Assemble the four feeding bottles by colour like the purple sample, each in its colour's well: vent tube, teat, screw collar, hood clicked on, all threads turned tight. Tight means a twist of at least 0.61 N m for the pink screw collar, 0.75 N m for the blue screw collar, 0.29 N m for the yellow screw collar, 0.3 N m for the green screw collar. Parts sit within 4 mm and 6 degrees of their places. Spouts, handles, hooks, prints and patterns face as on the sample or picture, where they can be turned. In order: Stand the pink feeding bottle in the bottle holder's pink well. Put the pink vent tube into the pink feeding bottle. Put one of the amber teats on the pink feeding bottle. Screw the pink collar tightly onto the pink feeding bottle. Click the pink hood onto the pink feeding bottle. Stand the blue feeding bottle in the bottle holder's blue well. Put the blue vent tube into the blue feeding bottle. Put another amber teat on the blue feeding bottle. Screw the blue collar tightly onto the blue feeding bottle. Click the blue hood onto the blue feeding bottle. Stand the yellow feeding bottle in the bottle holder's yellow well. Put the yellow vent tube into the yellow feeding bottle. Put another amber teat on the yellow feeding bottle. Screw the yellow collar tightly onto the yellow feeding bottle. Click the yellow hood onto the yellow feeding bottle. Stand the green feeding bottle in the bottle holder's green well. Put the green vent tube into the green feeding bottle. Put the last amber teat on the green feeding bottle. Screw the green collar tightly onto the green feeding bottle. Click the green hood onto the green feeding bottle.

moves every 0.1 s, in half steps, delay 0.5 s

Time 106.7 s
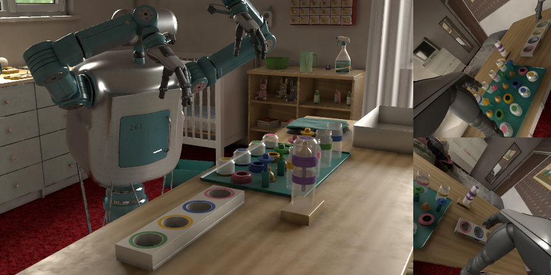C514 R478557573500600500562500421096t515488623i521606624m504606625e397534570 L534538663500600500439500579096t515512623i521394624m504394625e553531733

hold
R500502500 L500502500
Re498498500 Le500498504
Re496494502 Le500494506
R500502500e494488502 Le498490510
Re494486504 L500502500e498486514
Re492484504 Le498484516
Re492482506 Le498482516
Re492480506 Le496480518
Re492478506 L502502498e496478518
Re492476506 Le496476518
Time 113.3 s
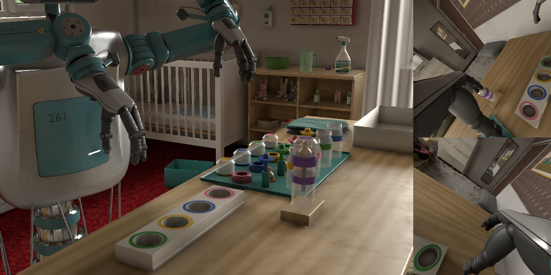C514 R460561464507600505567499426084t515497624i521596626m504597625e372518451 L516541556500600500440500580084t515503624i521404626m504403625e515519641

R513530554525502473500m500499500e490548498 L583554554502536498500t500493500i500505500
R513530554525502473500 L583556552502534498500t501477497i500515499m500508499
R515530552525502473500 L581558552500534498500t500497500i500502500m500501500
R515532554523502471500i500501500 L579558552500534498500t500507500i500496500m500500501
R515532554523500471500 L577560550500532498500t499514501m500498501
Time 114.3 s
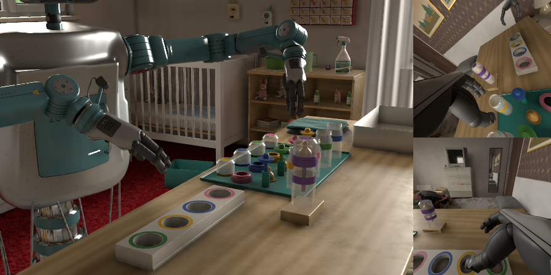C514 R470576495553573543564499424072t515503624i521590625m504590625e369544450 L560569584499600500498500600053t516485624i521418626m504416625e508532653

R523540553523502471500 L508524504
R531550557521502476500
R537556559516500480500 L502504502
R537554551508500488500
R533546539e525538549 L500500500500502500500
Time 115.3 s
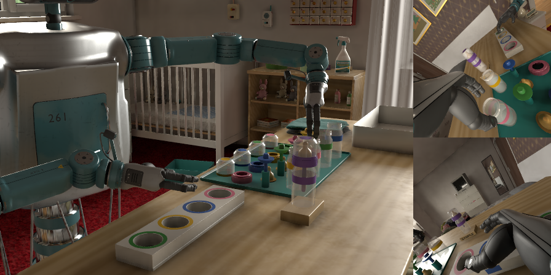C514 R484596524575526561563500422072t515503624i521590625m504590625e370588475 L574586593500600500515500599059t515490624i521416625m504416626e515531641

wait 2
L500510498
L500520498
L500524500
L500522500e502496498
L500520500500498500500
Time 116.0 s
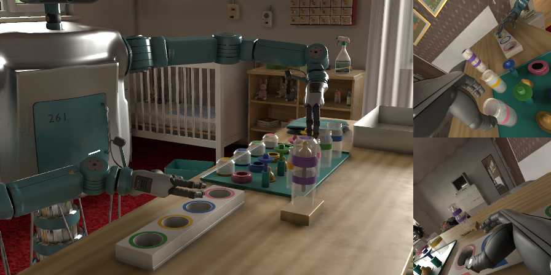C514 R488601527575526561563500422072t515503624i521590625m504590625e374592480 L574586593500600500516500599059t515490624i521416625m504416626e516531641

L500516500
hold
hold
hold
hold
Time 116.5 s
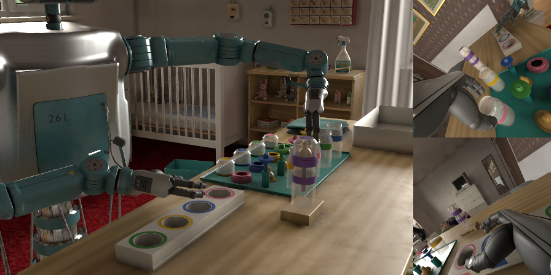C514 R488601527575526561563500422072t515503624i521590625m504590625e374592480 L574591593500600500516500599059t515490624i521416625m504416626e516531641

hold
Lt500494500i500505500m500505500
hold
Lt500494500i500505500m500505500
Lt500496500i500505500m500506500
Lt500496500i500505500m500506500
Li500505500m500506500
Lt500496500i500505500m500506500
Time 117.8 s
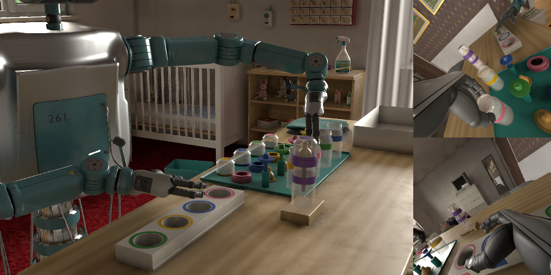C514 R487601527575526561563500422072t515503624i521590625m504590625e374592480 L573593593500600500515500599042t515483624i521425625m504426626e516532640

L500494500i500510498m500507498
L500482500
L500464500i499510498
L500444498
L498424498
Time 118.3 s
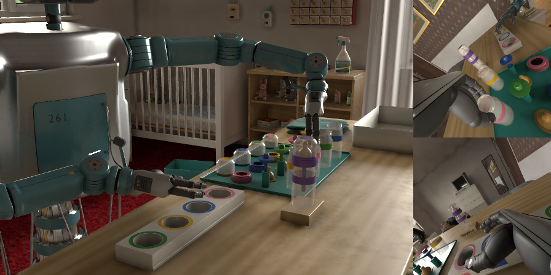C514 R488601527575526561563500422072t515503624i521590625m504590625e374592480 L573593593500600500515500599040t515482624i521428625m504427626e516532640

L494406496
L482402488
L465412471
L443432457
L427454446
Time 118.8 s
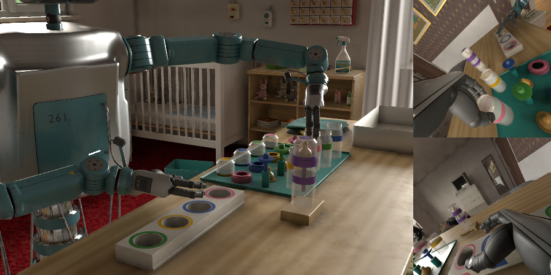C514 R488601527575526561563500422072t515503624i521590625m504590625e374592480 L574586593500600500515500599039t515482624i521428625m504428625e515530641

L419474440
L417490436
L416502434
L413510436
L413514436
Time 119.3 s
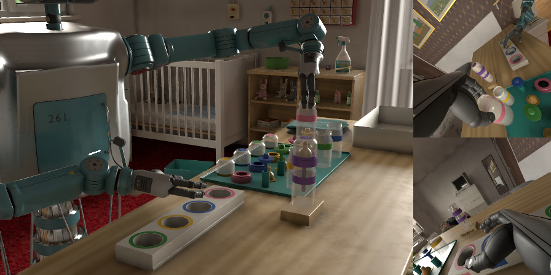C514 R488601527575526561563500422072t515503624i521590625m504590625e374592480 L566563587500600500515500599039t515482624i521428625m504428625e513528645

L415516436
L417520436
L417524436500502502500
Re500500502 L417530438e515484476
L419534440
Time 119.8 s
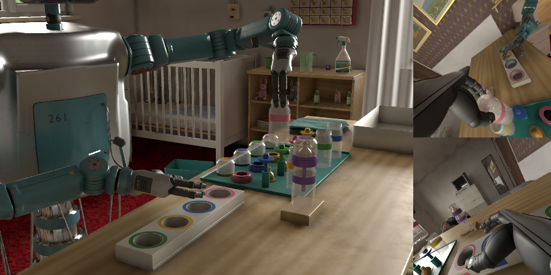C514 R488601527575526561563500422072t515503624i521590625m504590625e374592480 L544561571501600501515499599039t515482624i521428625m504428625e510530649

L425538444
L431548450
L447548461
L467544475
R500500500 L482538486
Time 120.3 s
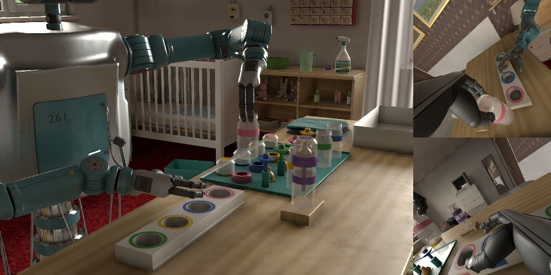C514 R488601527575526560563500422072t515503624i521590625m504590625e374592480 L522567554500600501515499599039t515482624i521428625m504428625e513528646

L492528494
L498516498
L500506500
L500502500
hold
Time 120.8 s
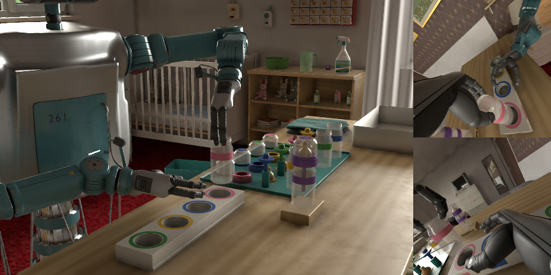C514 R487601527575526560563500422072t515503624i521590625m504590625e374592480 L506578542500600501515499599039t515482624i521428625m504428625e518526637

hold
hold
L502508502
L502518502
L502524502
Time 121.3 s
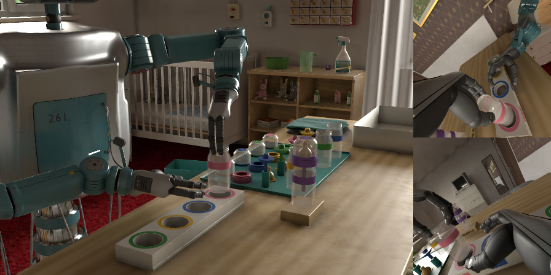C514 R488601527575526561563500422072t515503624i521590625m504590625e374592480 L505582541500600501515500599039t515482624i521428625m504428625e518526636

L502526500
L500526500
L500524500
L500522500
L500518500
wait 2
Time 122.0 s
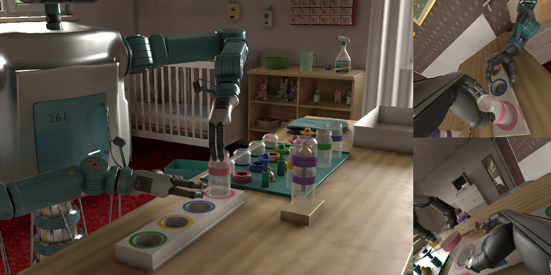C514 R488601527575526560563500422072t515503624i521590625m504590625e374592480 L505587542500600501515499599039t515482624i521428625m504428625e518528635

L500502500
hold
hold
Lt501487498i500507499m500505499
L500504500t500496500i500502500m500502500
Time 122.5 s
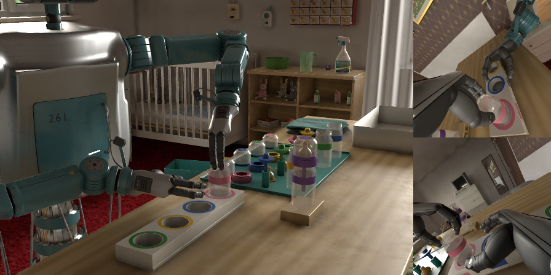C514 R488601527575526560563500422072t515503624i521590625m504590625e374592480 L505592541500600500515500599039t515482624i521428625m504428625e519529635

Lt500501500i500499500m500499500
L500502500t500501500i500499500m500499500
L500490500t500502500i500498500m500498500
L502472502t500502500i500498500m500497500
L506448506t500503500i500497500m500496500
L514434516i500497500
L533438541t500501500i500497500m500497500
L551450565t500499500
L562472581
L566492588i500499500
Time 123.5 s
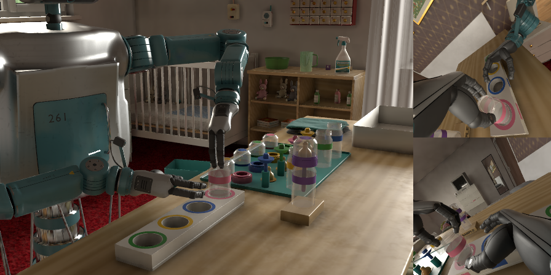C514 R488601527575526561563500422072t515503624i521590625m504590625e374592480 L506590542500600501515499599044t515484624i521426625m504425626e518529635

L568508588
Re500500500 L568514588e461530545
L568516588
L568514588
L568516588
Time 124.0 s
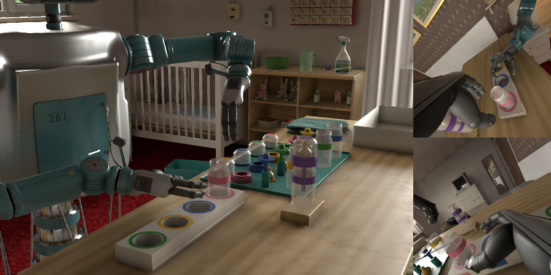C514 R488601527575526561563500422072t515503624i521590625m504590625e374592480 L515576554500600500515500599049t515486624i521422625m504421626e511530648

L568516588
L568516588
L568516588e498508500
L568516588
L568516586
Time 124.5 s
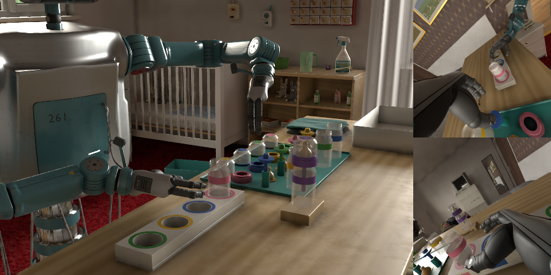C514 R488601527575526561563500422072t515503624i521590625m504590625e374592480 L533579578499600500515500599049t515485624i521422625m504421626e501537660

L566518582
L560520575
L549520561
L537520547502500498500
L523518529
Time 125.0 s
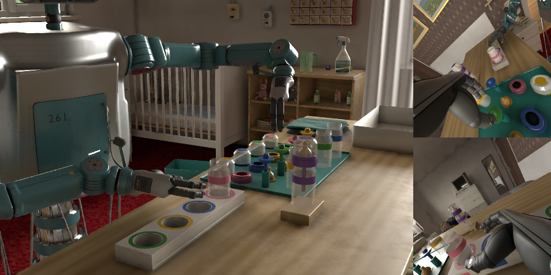C514 R488601527575526561563500422072t515503624i521590625m504590625e374592480 L551583601499600500515501599049t515485624i521422625m504421626e499539662

L512516516
L506508506
hold
hold
hold
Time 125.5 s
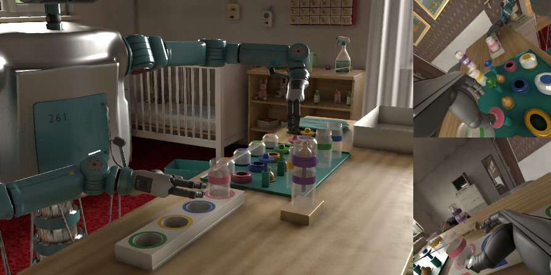C514 R488601527575526560563500422072t515503624i521590625m504590625e374592480 L566588619500600500516500599049t515485624i521422625m504421626e505536656

hold
L500508500t500494500i500505500m500506500
L500514500t500489500i500511500m500512500
L500516500t500488500i500512500m500513500
L500514500t500497500i500501500m500501500
L498514500t501492498i500504499m500502499
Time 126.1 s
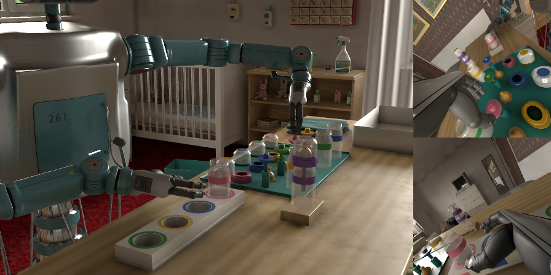C514 R488601527575526561563500422072t515503624i521590625m504590625e374592480 L567590621500600500516500599049t515485624i521422625m504421626e506535655

L500512500t500498500i500503500m500502500
L500512500t500497499i500503499m500504499
L500512500t501494499i500505499m500504499
L500510500t500501500i500499500m500501500
L500508500t500496499i500503500m500502500
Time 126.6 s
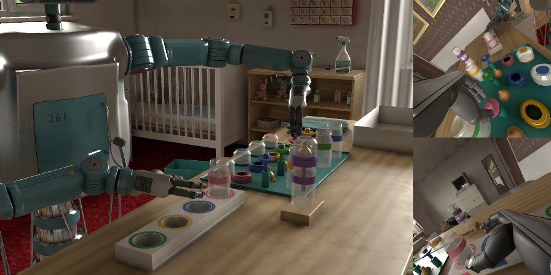C514 R488601527575526561563500422072t515503624i521590625m504590625e374592480 L567593621500600501516499599029t515475624i521431625m504431626e506535655

Lt499503501i500498501m500499501
Lt500499500i499500500m500501500
Lt501493499i500504499m500503499
Lt500502501i500500501m500499500
Lt500503501
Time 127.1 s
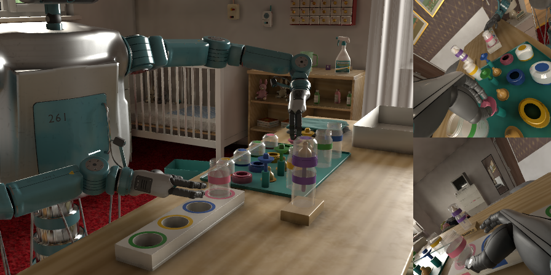C514 R488601527575526561563500422072t515503624i521590625m504590625e374592480 L567596621500600500516500599020t516470623i521435624m504435625e506535654

Li500497501
hold
hold
hold
hold
hold
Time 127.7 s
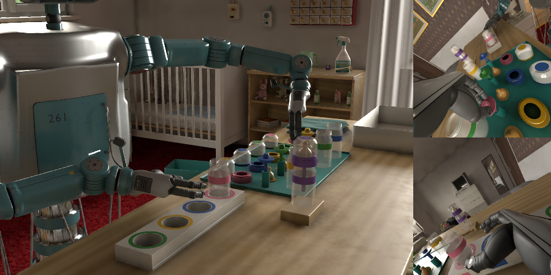C514 R488601527575526561563500422072t515503624i521590625m504590625e374592480 L567597621500600500516499599019t515470624i521436626m504435625e507535654

hold
hold
hold
Lt500494500i500505500m500505500
hold
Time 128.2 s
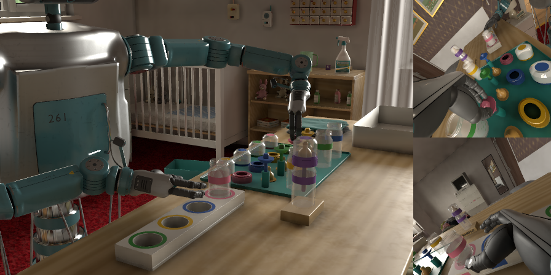C514 R488601527575526561563500422072t515503624i521590625m504590625e374592480 L567597621500600500515500599022t515472624i521434626m504434625e507535654

Li500506500m500505500
Lt500495500i500506500m500505500
Lt500498500i500506500m500505500
Li500502499m500501499
L500502500t500494498i500503498
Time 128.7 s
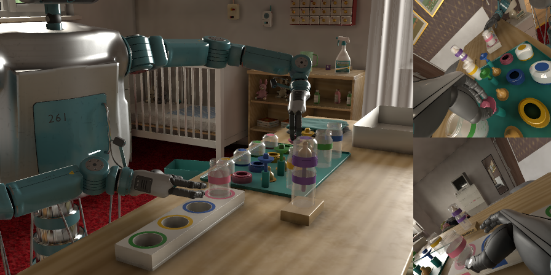C514 R488601527575526561563500422072t515503624i521590625m504590625e374592480 L567597621500600500515500599021t515471624i521435626m504435625e507535654

Lt501489497i500504498m501501499
Lt501488496i499506498m501503499
Lt501490497
L500494500t501492497m500505498
L500482500t500494498i500505498m500504498
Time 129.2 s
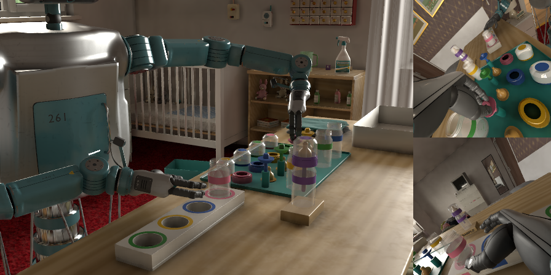C514 R487601527575526561563500422072t515503624i521590625m504590625e374592480 L567597621500600500516500599011t515467625i521442626m504441626e507535654

L500462500m500504499
L500442500i500505499m500503499
L496424494
L486410482
L471412463
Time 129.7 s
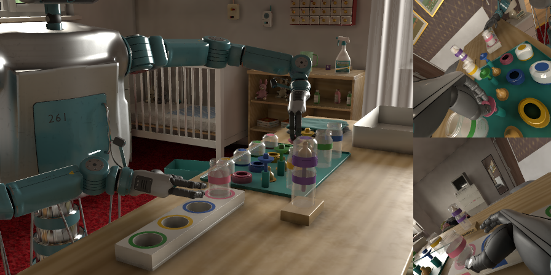C514 R488601527575526561563500422072t515503624i521590625m504590625e374592480 L567596621500600501516499599009t515465624i521441625m504440625e506535654

L457426443500502500500t501492498e486512510
L446444431500504500500t501491498i499506498m500504499
L440458423500504502500t501489497
L436470418498504502500
L434478414498504502500m501504498
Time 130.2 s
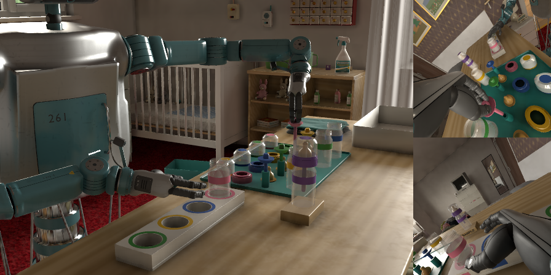C514 R488601527575526561563500422072t515503624i521590625m504590625e374592480 L566580620500600500516500599009t515465624i521442626m504440625e505535656

L434480414498504502500t501490497
L434480414498506502500
L434482414
L434482414500504500500
L434482414500504500500
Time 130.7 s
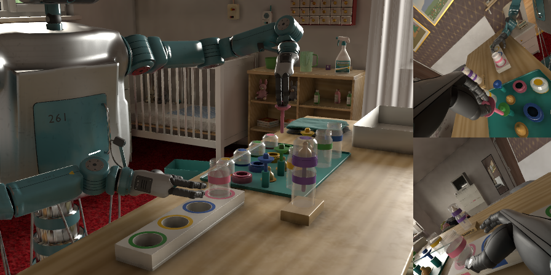C514 R488601527575526561563500422072t515503624i521590625m504590625e374592480 L552565601501600501518499598009t515465624i521442626m503440626e502537659

L434480414498506502500
L434482416
L434484416498504500500
L434490414498504500500e531464451
Re496496504 L434498414498504500500e531460445
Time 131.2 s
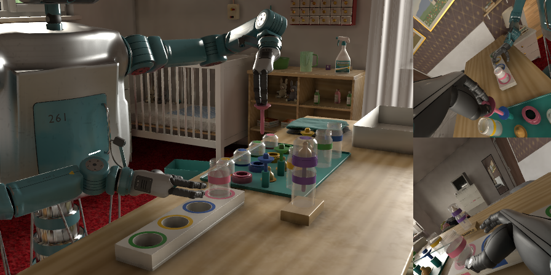C514 R488601527575526560563500422072t515503624i521590625m504590625e374592480 L534560579501600501522499598009t515465624i521442626m504440625e505534657

L440522423500504500500e527470447
L449554437e521484454
L467578457498502502500
L484588482
L496584496
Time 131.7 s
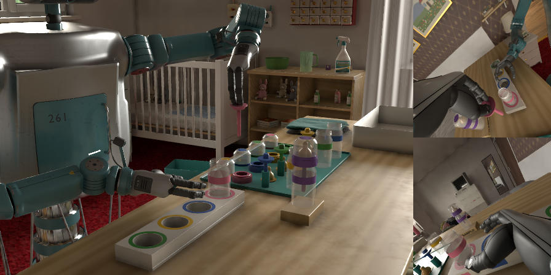C514 R488601527575526560563500422072t515503624i521590625m504590625e374592481 L517556556500600501526499597009t515465624i521442626m504440625e513527646

L502570500
L502550502t501492497
L500532502t501493498i500504498m500503499
L500518502
hold
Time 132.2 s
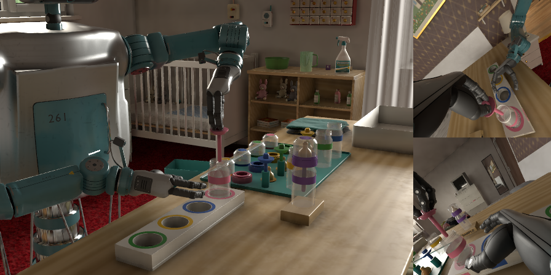C514 R487601527575526560563500422072t515503624i521590625m504590625e374592481 L505570542500600501528500596009t515465624i521442626m504440625e518524636

hold
hold
hold
hold
L500510500
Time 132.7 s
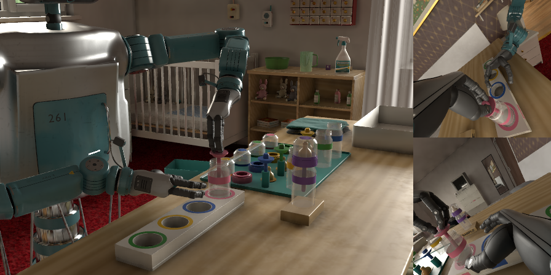C514 R488601527575526561563500422072t515503624i521590625m504590625e374592481 L505582542500600500528500596009t516465624i521442625m504440625e518527636

L500520500
L500522500
L500516500
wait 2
L500500500
hold
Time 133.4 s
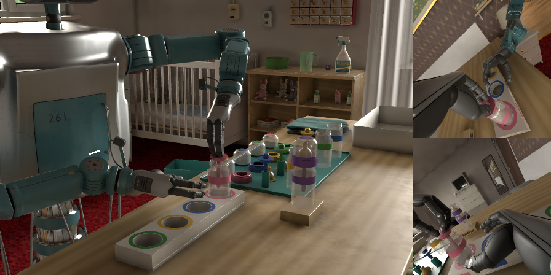C514 R488601527575526561563500422072t515503624i521590625m504590625e374592481 L505585542500600500528500596009t516465624i521442625m504440625e518528636

hold
Lt500496499i500502499m500502499
L500498500t500501500i500501500m500501500
Li500499500m500499500
L500496500t500502500i500498500m500498500
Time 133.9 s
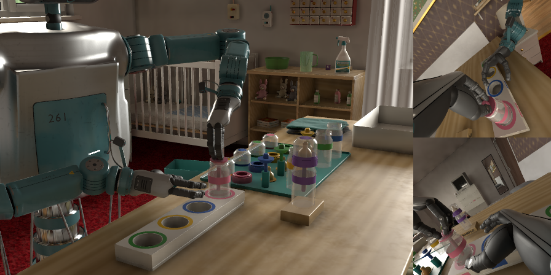C514 R488601527575526561563500422072t515503624i521590625m504590625e374592481 L505587542500600500528500596009t516465624i521442625m504440625e518528636

L500490502t500502500i500497500m500497500
L504480506500498500500t500503500i500497500m500497500
L516472518500490500500t500508500i500492500m500492500
L527470533500480500500t500513500i500487500m500487500
L537478543500472500500t500512500i500487500m500488500
L541490549502468500500
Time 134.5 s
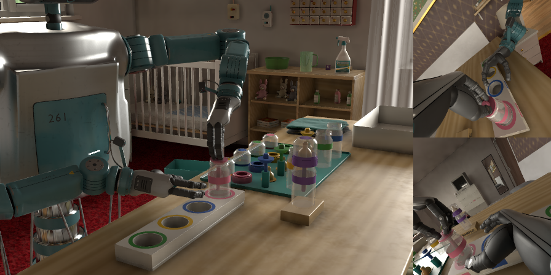C514 R488601527575526561563500422072t515503624i521590625m504590625e374592481 L505587542500600500528500596012t516467625i521441625m504439626e518528636

L541498551502466500500
L543504551500464500500
L543508551500464500500t500501500
L543510551500464500500
L541512551500464498500e463526537
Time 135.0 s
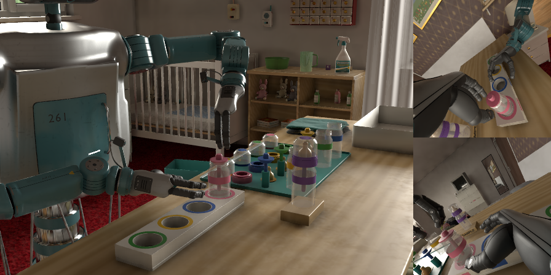C514 R488601527575526561563500422072t515503624i521590625m504590625e374592481 L510580549500600500515500599037t515479625i522428625m504426626e514529644

Re500498498 L541514551502464498500e465528533
L543516549502464500500
L543516549500464500500
L541524553500464500500
L543524551500464498500
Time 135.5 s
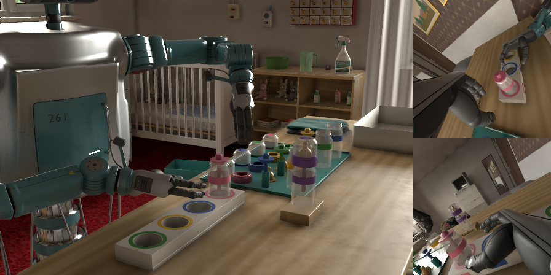C514 R488601527575526561563500422072t515503624i521590625m504590625e374592481 L522581562499600500483500599044t515482625i522424625m504423626e505534657

L543528551500464498500
L541532547500468500500
L531534539500476500500e484512508
L521536529502486500500
L512528514
